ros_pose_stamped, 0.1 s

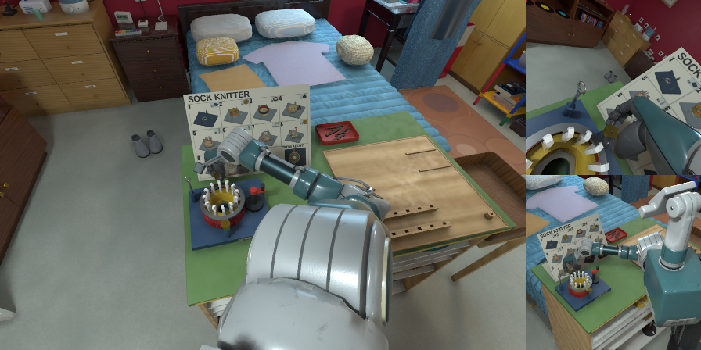R 400 -535 96, 1 0 -100, 87 -50 1, 18, tips 15 30 125, 25 62 126, 7 64 125, -10 43 56, -22 42 51. Base. Head -70 50. Camera 78 -78 742, 22 -60 -77, -94 -34 0
pose: {position: {x: 0.4001, y: -0.5345, z: 0.0963}, orientation: {x: 0.866, y: 0.500, z: 0.003, w: 0.001}}
gripper: {position: 0.0183}
thumb: {thumb_x: 0.0150, thumb_y: 0.0296, thumb_z: 0.1246}
index: {index_x: 0.0253, index_y: 0.0622, index_z: 0.1259}
middle: {middle_x: 0.0065, middle_y: 0.0636, middle_z: 0.1253}
ring: {ring_x: -0.0104, ring_y: 0.0427, ring_z: 0.0559}
little: {little_x: -0.0219, little_y: 0.0418, little_z: 0.0509}
base: {forward: 0.0000, left: 0.0000, turn_left: 0.000}
head: {pan: -1.220, tilt: 0.873}

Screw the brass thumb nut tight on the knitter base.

pose: {position: {x: 0.3991, y: -0.5341, z: 0.0965}, orientation: {x: 0.775, y: 0.632, z: 0.003, w: 0.000}}
gripper: {position: 0.0201}
thumb: {thumb_x: 0.0150, thumb_y: 0.0286, thumb_z: 0.1246}
index: {index_x: 0.0253, index_y: 0.0642, index_z: 0.1259}
middle: {middle_x: 0.0075, middle_y: 0.0656, middle_z: 0.1252}
ring: {ring_x: -0.0106, ring_y: 0.0430, ring_z: 0.0557}
little: {little_x: -0.0212, little_y: 0.0409, little_z: 0.0514}
base: {forward: 0.0000, left: -0.0001, turn_left: -0.001}
